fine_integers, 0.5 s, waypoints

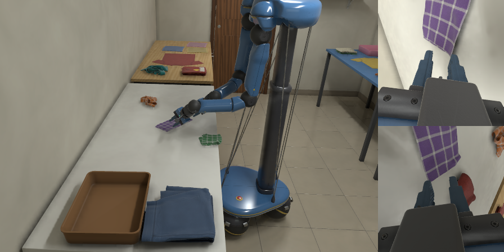R 425 18 71, 56 -44 -70, 55 -43 72, 28. L 547 175 71, 57 -44 -69, -55 42 -72, 28. Base. Camera 393 1942 950, 3 -89 -45, -100 -4 2
42466,1782,7091,21483,10456,4413,2829,54744,17549,7097,-11560,23414,-9976,2815,0,0,0

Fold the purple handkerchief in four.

42705,1659,7653,21302,10961,4267,2829,54557,17463,7625,-12050,23360,-9964,2815,-2,12,1
